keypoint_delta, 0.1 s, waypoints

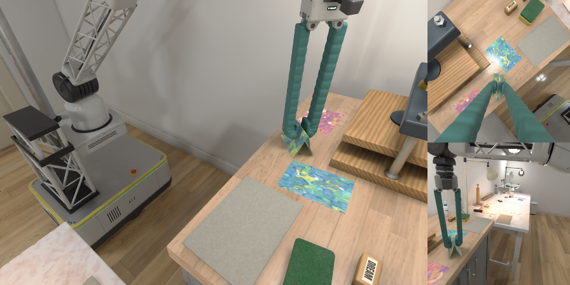R 212 373 532, 0 100 0, -100 0 -8, 17. Camera 1271, -3 61 79, 100 4 0

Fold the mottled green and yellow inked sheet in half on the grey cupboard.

R500495500483500498517499501
